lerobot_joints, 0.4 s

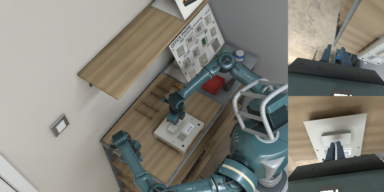R joints 107 7 -107 85 108 -77 -111, 450 29 106, 1 -1 -100, 9 -100 1, 8. L joints 103 52 -101 78 -70 107 37, 462 336 149, -33 -6 -94, 16 -99 0, 30. Torso joints 367. Base. Camera -26 770 1639, 38 -42 -82, -81 -59 -8
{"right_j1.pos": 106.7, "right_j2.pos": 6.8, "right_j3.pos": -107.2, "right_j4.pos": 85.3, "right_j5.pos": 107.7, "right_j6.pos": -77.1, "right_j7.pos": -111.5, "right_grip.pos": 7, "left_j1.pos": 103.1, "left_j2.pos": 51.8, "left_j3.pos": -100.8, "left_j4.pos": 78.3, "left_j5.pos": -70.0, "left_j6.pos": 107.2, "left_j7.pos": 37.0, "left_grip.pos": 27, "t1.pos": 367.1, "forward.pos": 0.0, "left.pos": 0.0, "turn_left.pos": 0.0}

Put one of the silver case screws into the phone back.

{"right_j1.pos": 104.5, "right_j2.pos": -5.3, "right_j3.pos": -104.0, "right_j4.pos": 78.9, "right_j5.pos": 107.3, "right_j6.pos": -78.3, "right_j7.pos": -125.2, "right_grip.pos": 5, "left_j1.pos": 103.0, "left_j2.pos": 51.8, "left_j3.pos": -100.8, "left_j4.pos": 78.3, "left_j5.pos": -70.0, "left_j6.pos": 107.1, "left_j7.pos": 37.0, "left_grip.pos": 27, "t1.pos": 367.3, "forward.pos": -0.1, "left.pos": -0.1, "turn_left.pos": 0.0}
